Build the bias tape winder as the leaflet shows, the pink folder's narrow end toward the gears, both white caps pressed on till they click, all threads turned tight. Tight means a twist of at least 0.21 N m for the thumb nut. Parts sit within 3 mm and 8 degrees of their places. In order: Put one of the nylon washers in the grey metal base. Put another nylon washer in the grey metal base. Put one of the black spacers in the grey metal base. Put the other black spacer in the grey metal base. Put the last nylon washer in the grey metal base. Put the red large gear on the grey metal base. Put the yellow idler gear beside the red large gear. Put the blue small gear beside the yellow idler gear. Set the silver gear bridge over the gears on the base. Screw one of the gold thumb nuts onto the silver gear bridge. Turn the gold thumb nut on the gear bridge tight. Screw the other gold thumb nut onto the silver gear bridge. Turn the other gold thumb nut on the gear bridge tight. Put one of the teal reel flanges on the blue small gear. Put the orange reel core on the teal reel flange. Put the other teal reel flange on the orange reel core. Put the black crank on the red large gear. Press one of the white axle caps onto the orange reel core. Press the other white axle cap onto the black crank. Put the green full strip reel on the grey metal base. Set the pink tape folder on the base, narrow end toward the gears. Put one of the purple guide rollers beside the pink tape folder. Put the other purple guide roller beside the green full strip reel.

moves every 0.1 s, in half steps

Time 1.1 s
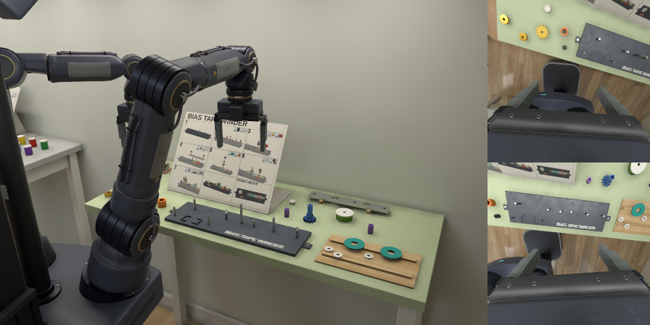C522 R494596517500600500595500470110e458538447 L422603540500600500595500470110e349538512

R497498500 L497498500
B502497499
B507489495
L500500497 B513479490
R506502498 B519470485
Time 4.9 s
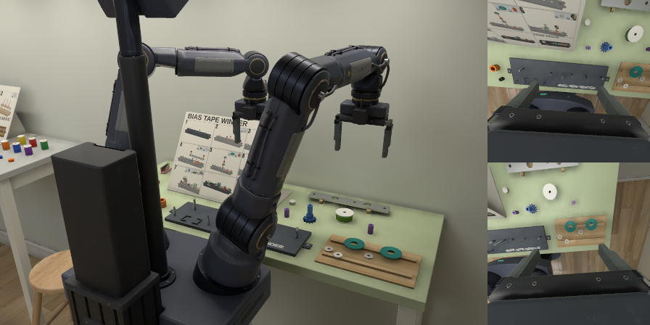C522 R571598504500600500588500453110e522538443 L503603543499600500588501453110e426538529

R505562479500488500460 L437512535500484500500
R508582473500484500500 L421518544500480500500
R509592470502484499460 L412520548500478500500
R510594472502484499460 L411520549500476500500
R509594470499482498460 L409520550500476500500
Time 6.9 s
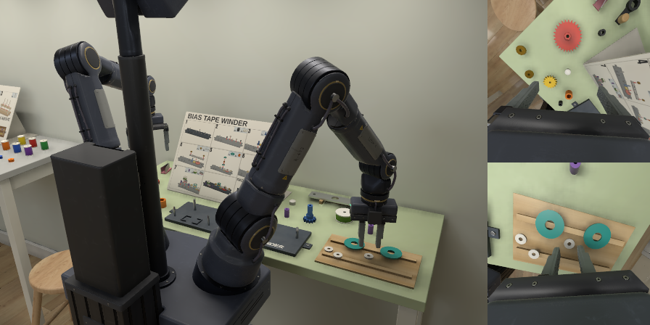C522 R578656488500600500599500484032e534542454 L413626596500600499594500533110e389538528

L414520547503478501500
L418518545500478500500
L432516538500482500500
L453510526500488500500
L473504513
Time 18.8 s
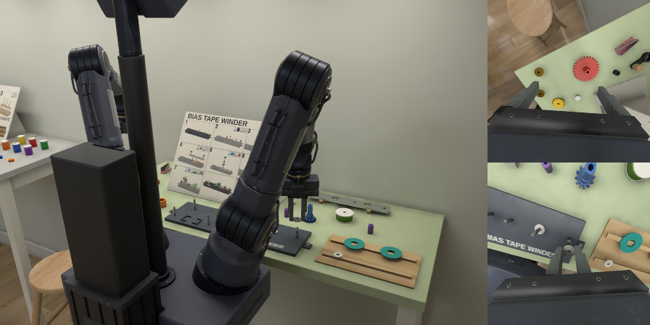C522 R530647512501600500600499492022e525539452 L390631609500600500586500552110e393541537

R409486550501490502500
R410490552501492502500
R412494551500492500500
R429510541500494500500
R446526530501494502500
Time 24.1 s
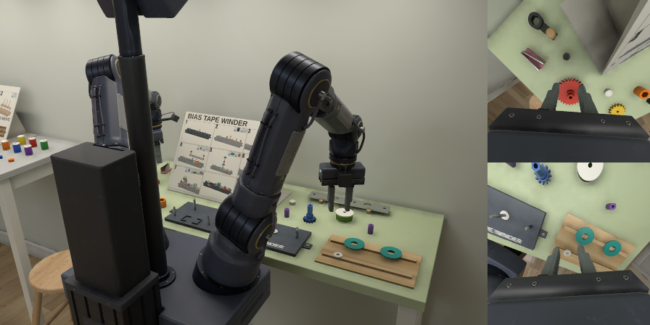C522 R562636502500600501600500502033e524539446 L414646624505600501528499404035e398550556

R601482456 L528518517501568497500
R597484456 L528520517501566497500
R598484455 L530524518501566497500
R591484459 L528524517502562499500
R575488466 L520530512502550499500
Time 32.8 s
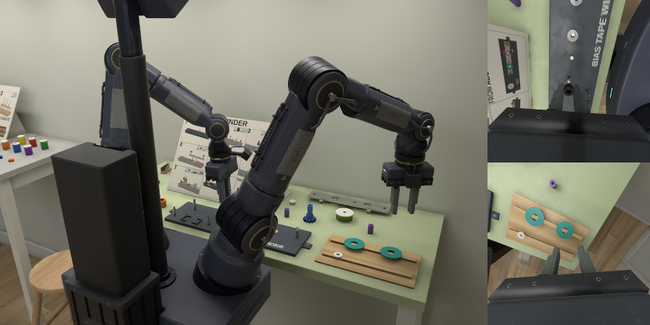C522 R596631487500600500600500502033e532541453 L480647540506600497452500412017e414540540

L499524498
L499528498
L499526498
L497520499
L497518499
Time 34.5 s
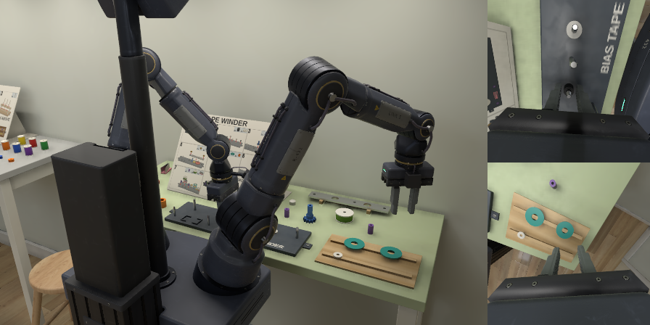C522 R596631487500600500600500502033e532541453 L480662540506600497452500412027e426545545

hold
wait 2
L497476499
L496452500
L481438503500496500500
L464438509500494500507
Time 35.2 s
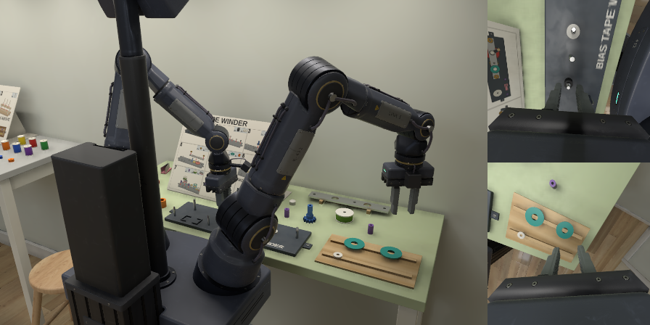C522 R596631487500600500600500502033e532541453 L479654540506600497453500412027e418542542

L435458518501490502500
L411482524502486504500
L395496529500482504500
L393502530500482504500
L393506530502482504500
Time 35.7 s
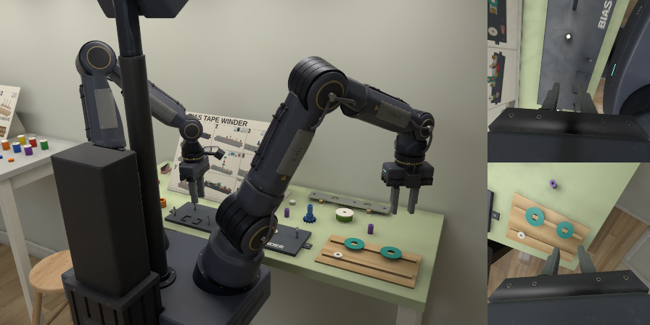C522 R596631487500600500600500502033e532541453 L456648547504600498465500406034e396538533

L393508530502482504500
L395508529500484504500
L397508529500484504500
L404512525502484504500
L420516521502488504500
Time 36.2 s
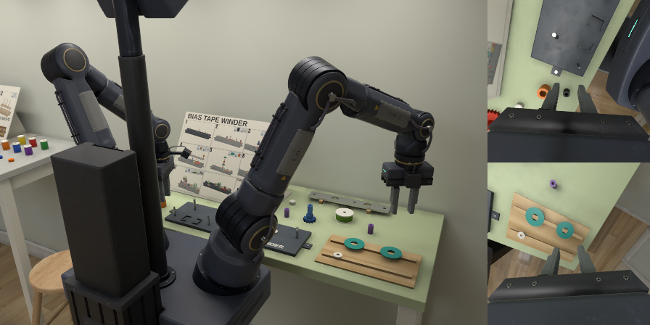C522 R596631487500600500600500502033e532542453 L428651555502600499480499402034e383538520

L447526516502492504500
L468532508
L486520503501498502500
hold
hold
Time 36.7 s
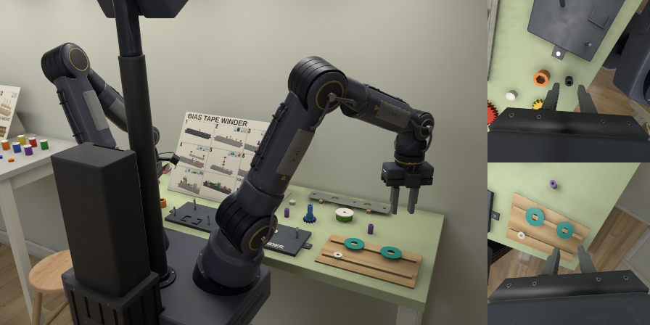C522 R596631487500600500600500502033e532541453 L420657557500600500485500401034e384538521

hold
hold
L500512500
L502524499
L501530497
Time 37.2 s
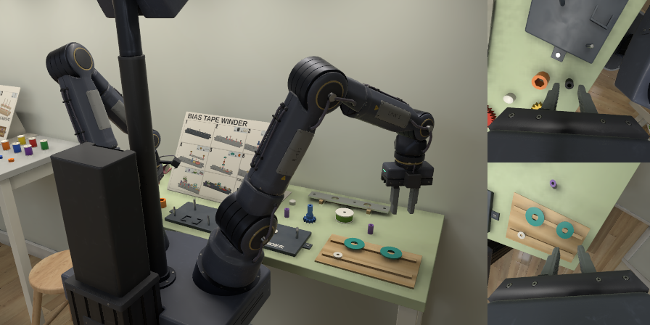C522 R596631487500600500600500502033e532541453 L421660557500600500485500401034e385539525

L498528496
L498524496
L499520498
L499512498
hold
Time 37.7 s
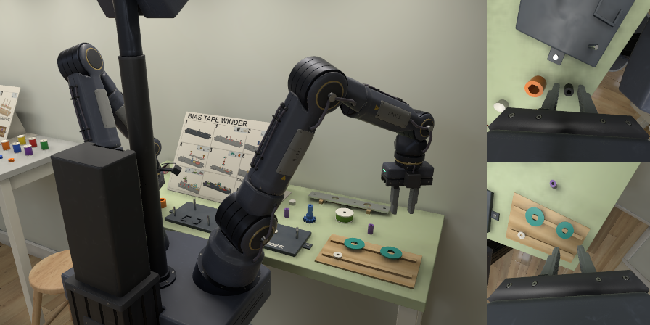C522 R596631487500600500600500502033e532541453 L421665557500600500485500401034e389539532

hold
L499500498500500500478
hold
hold
L497498499
hold
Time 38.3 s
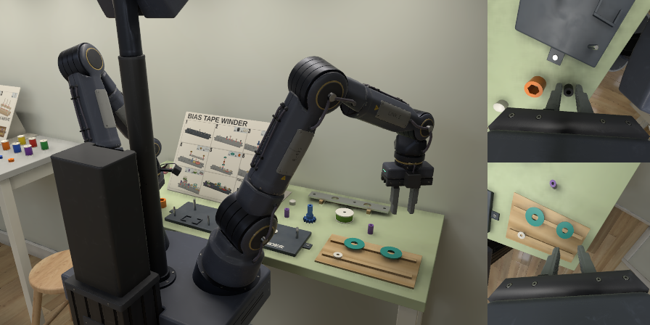C522 R596631487500600500600500502033e532541453 L421665557500600500484500401018e389540532

hold
hold
L499500498500500500493
L499500498500500500504
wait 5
L500478500
L504456498
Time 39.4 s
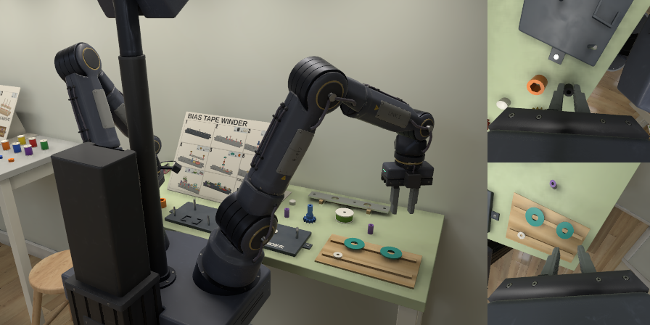C522 R596631487500600500600500502033e532541453 L421662557500600500485500401017e388539530

L518442490
L537438484
L557448475
L574462468
L585474464
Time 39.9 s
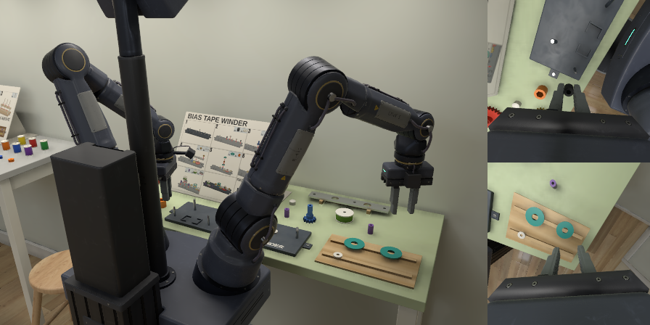C522 R596631487500600500600500502033e532541453 L436649551499600500485500401017e384538521

L591484461
L594486459
L597486460
L594488459
L594488459
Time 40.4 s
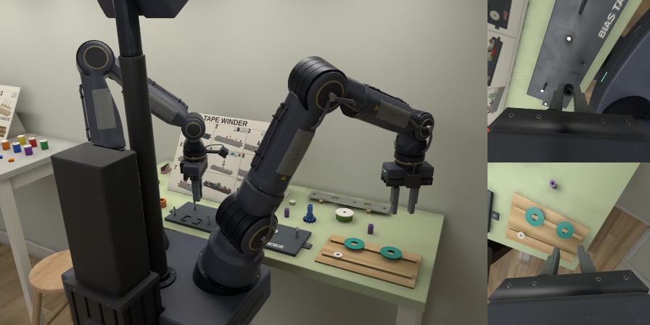C522 R596631487500600500600500502033e532541453 L462645540499600500485500401017e399538532

L592486460e577500519
L592486460
L594486459
L594486459
L592486463
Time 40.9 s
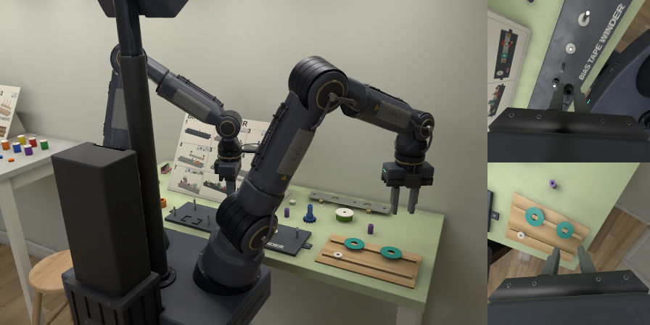C522 R596631487500600500600500502033e532541453 L488641529499600500485500401017e421539536

L592486463
L594484459
L594484459
L592486460
L589488462
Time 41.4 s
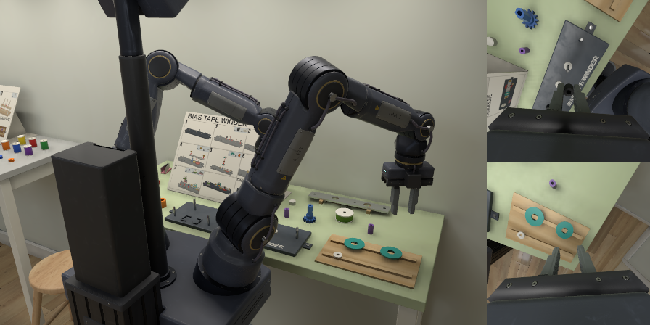C522 R596631487500600500600500502033e532541453 L514637519499600500485500401017e442545533

L583494463
L574502468
L559518474
L547534481
L527542487
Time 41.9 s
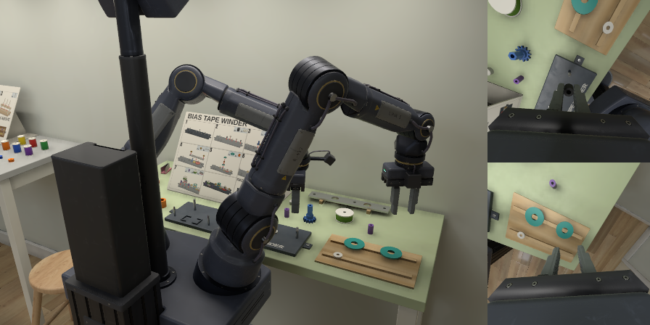C522 R596631487500600500600500502033e532541453 L532642512499600500485500401017e460554528

L511540494
L499524498
hold
hold
hold
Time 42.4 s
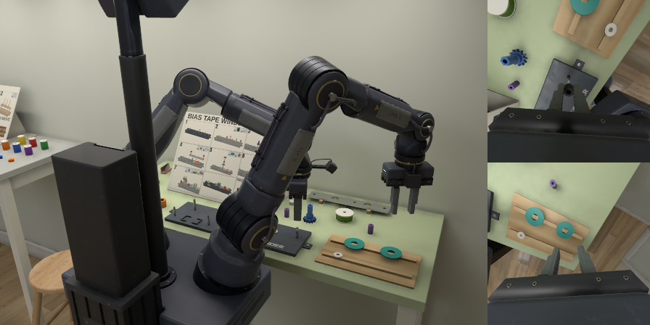C522 R596631487500600500600500502033e532541453 L532647511500600500485500401017e463556528

L497512499
L497524499
L498528501
L498526501
L497520499
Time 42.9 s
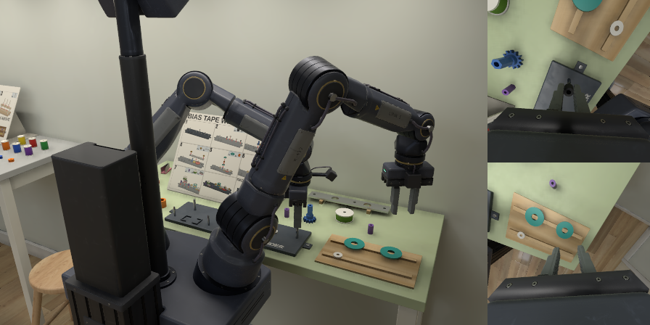C522 R596631487500600500600500502033e532541453 L533653511500600500485500401017e465558528

L497516499
L497524499
L497534499
L497536499
L497528499
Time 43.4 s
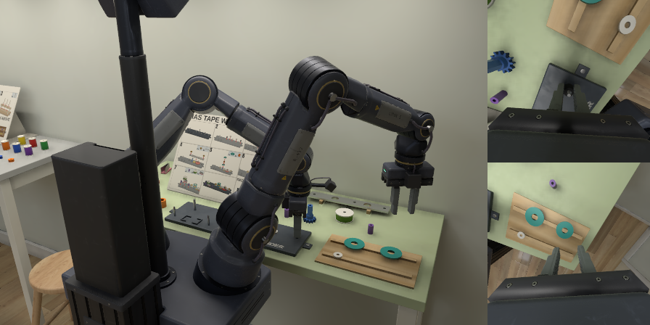C522 R596631487500600500600500502033e532541453 L533661511500600500485500401017e467561528

L497514499
hold
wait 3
L497500499500500500510
hold
hold
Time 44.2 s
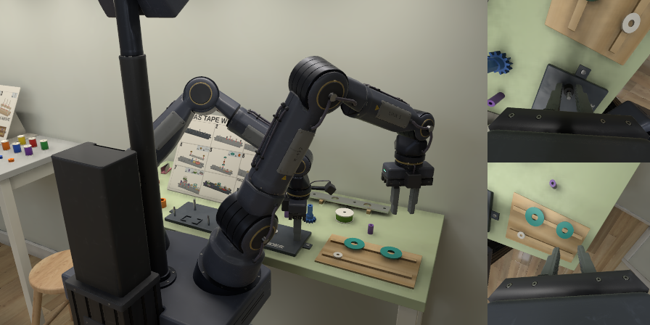C522 R596631487500600500600500502033e532541453 L533663511500600500485500401024e468562528

hold
hold
hold
L497478499
R495500498500500500507 L496454500
R481506499 L489436504
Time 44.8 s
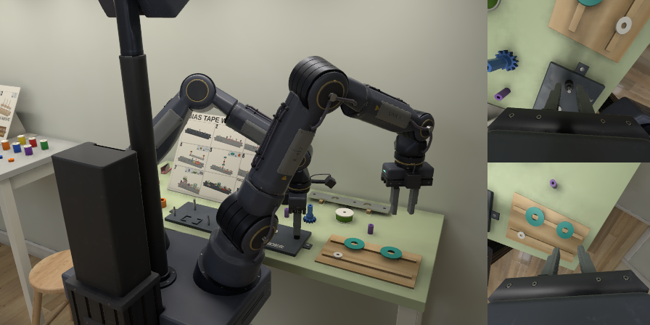C522 R595632487500600500600500502033e532541453 L532656512500600500485500401027e466560528

R463512500 L477432513500498500500
R441522501 L454444528500494500500
R425530500 L433462539500492500500
R414534502 L421474551500490500500
R411536501 L414482555500490500500
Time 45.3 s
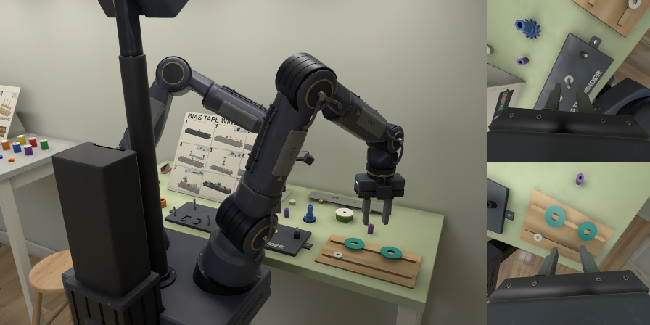C522 R577640488500600500600500502040e526539447 L517645522500600500491500400027e451549533

R414538502 L412486556500490500500
R416540501 L410486557500490500500
R427538499 L410488557501490502500
R443534500 L413488553501490502500
R461534499 L412486556500490500500
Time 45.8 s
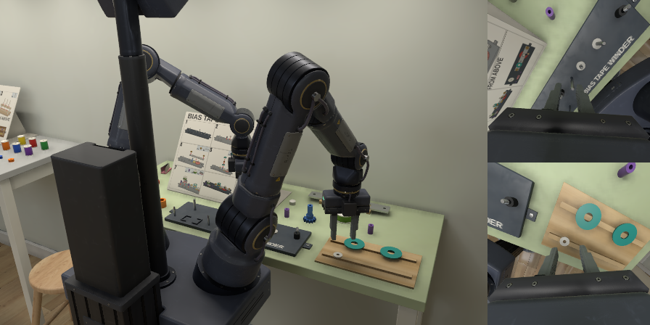C522 R559650488500600500600500502040e522538443 L493641537501600500501500400027e428542538

R477530499 L412486556500490500500
R488518500 L409486555501490502500
L413486553501490502500
L414486555500490500500
L412488556500490500500
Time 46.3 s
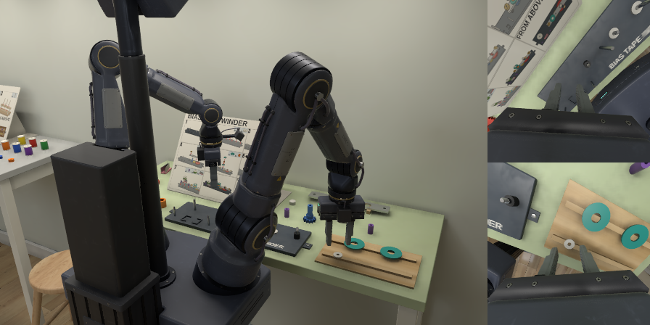C522 R557654488500600500600500502040e523538445 L471638551501600500509500400027e406538536

L411488554501490502500
L413486553501492502500
R499500498 L412486556501490502500
L412486556501490502500
L410486557500490500500
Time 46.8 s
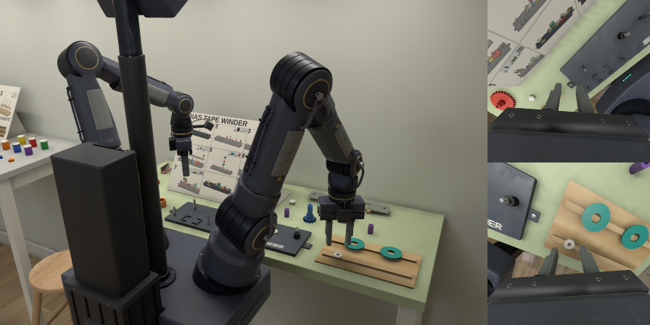C522 R557654488500600500600500502040e523539445 L445634568500600500519500402027e390538528

L414488555500490500500
L415488554501490502500
L417488553501490502500
L434490539
L454496528501496502500
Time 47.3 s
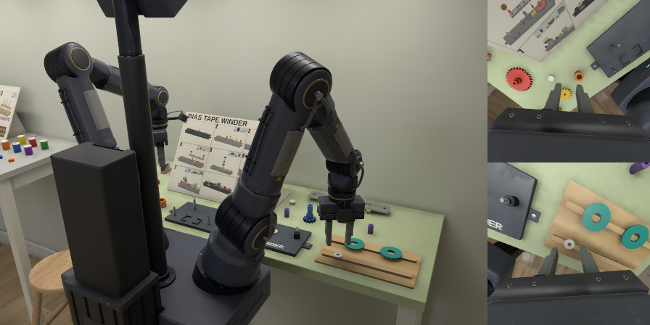C522 R557654488500600500600500502040e523539445 L424632581500600500527500404027e385538523

L478498514
L495498503500498500500
hold
hold
L499500498
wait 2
L501500497
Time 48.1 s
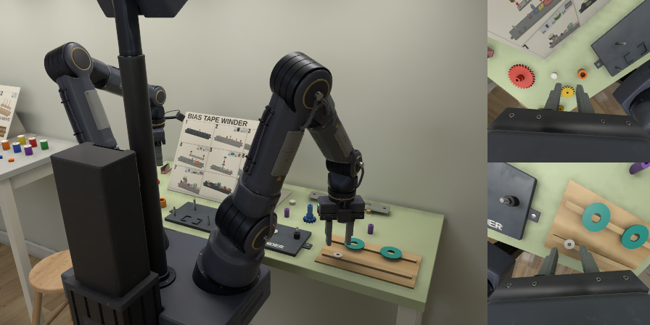C522 R557654488500600500600500502040e523538445 L423632582500600500528500404027e385538523

hold
hold
hold
R499518498
R501538497
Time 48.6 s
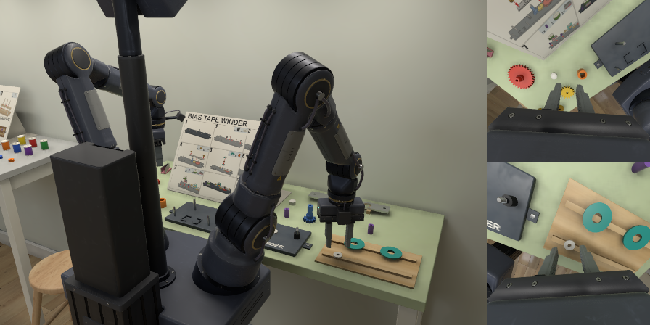C522 R557655488500600500600500502040e524539446 L423632582500600500528500404027e385538523

R501542497
R500534500
R499520498
hold
hold
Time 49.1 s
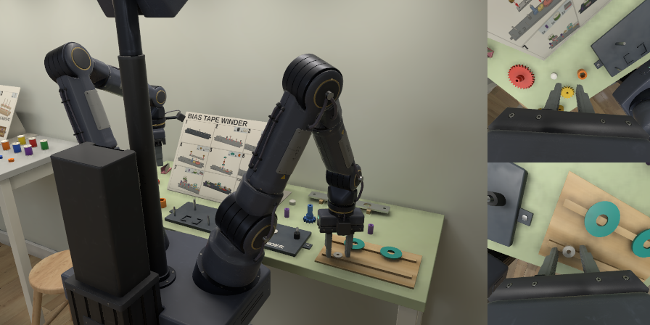C522 R557663488500600500600500502040e530540452 L423632582500600500528500404027e385538523

R499498498500500500478
hold
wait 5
R499498498500500500494
hold
hold
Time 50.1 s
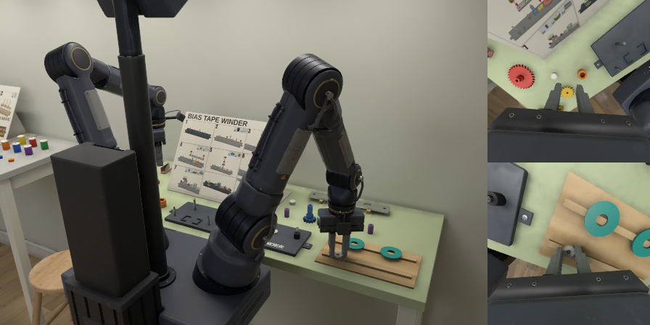C522 R557663488500600500600500502023e530540452 L423632582500600500528500404027e385538523

hold
R495480503
R486460508500498500500
R466452521
R443454538500496500500
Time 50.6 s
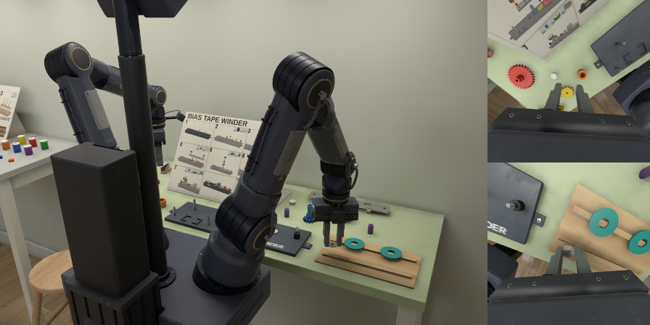C522 R552655492500600500600500503023e525539447 L423632582500600500528500404027e385538523

R425462551500494500500
R418470554500494500500
R415474556501492502500
R416476558501492502500
R412476560501494502500
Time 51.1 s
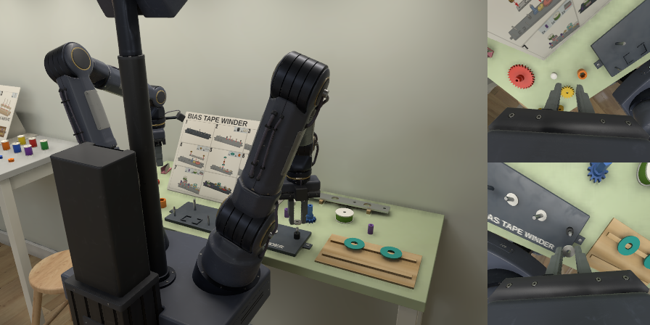C522 R530647507501600500600499510023e523538446 L423632582500600500528500404027e385538523

R414476559501494502500
R412476560501492502500
R412476560501492502500
R412478560501494502500
R414480559501494502500
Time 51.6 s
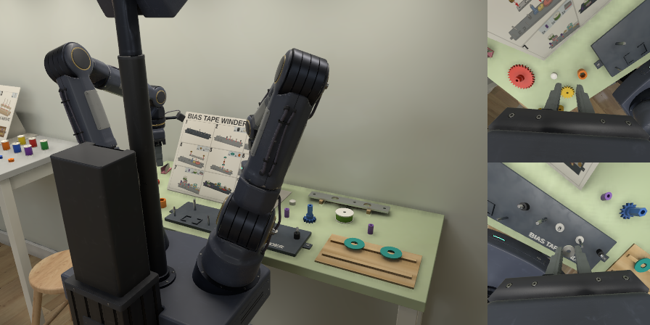C522 R506640524500600500599500516023e526538460 L423632582500600500528500404027e385538523

R423484552500494500500
R435492543500496500500
R455508530501496502500
R471522518
R488518507
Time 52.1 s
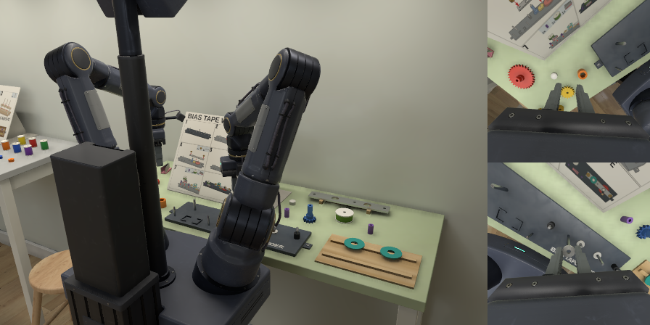C522 R492642533500600500598500519023e524540476 L423632582500600500528500404027e385538523

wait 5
R501498497
hold
hold
R501500497
hold
R501500497
